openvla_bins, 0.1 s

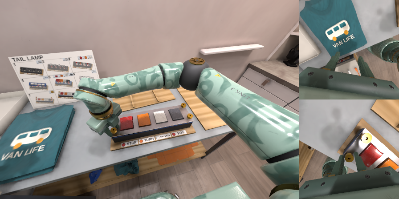R -154 129 422, 0 70 71, 47 -63 62, 32. L -492 97 266, 0 70 71, 91 30 -29, 55. Base. Head -14 46. Camera 1269, 0 -70 -72

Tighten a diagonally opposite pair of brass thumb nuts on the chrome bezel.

130 119 121 128 127 126 92 146 128 135 128 120 120 69 128 128 128 128 128
